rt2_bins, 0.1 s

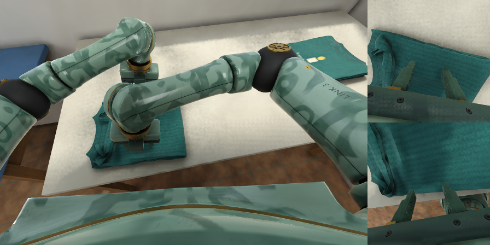R 300 125 885, -1 19 -98, 7 -98 -19, 53. L 503 134 885, -1 19 -98, 7 -98 -19, 53. Base. Camera 148 -3 1310, 46 -2 -89, -5 -100 0

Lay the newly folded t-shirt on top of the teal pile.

0 129 114 127 127 128 128 139 128 115 127 127 128 127 133 128 128 128
